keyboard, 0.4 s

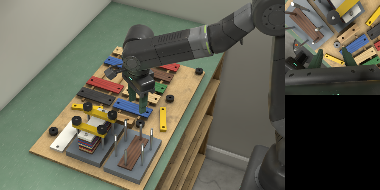R 8 869 938, 0 100 0, -52 0 85, 51. Base. Camera 1008, 2 66 75, 100 -3 0

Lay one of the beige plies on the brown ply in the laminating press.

> d10 f28 w106 e35
